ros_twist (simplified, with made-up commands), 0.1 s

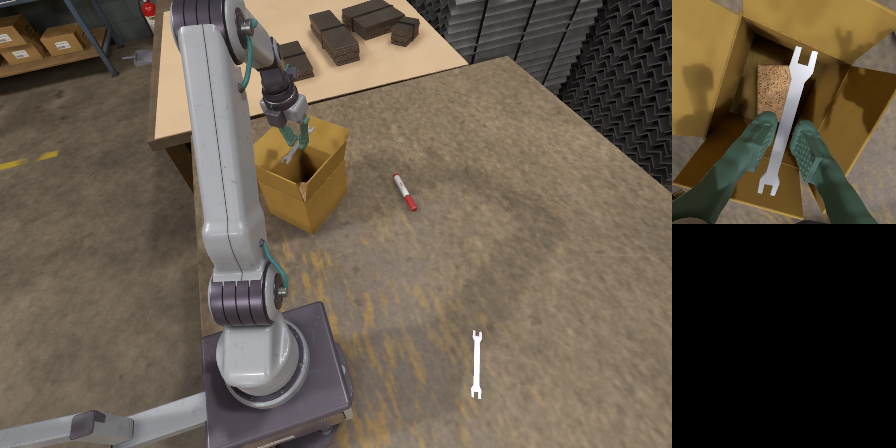R 456 -148 230, 11 -11 -99, -67 -74 1, 14. Camera -170 -102 741, 58 -10 -81, -28 -96 -9

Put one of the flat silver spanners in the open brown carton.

twist: {linear: {x: -0.003, y: 0.000, z: -0.060}, angular: {x: 0.00, y: 0.00, z: 0.00}}
gripper: {position: 0.009}
